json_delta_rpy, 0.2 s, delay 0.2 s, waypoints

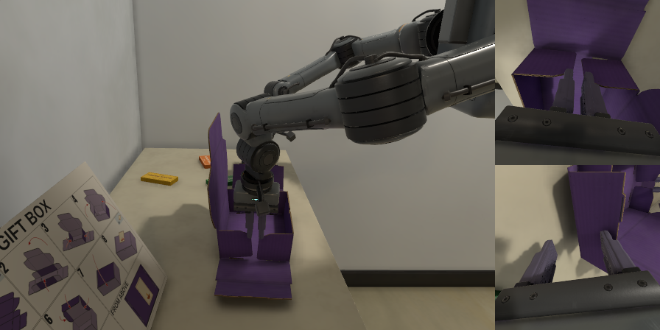R 517 -251 102, 10 67 -74, -9 74 66, 65. L 500 104 82, 0 -21 -98, 100 0 0, 15. Base. Camera 466 879 510, 7 -94 -33, -100 -8 3

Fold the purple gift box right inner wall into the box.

{"right": {"position": {"x": 16.6, "y": 75.8, "z": 10.4}, "rotation": {"roll": -1.3, "pitch": -8.3, "yaw": -0.6}, "grip": 0.70}, "left": {"position": {"x": -1.6, "y": 0.6, "z": -5.5}, "rotation": {"roll": 0.1, "pitch": -0.2, "yaw": 0.2}, "grip": 0.17}}
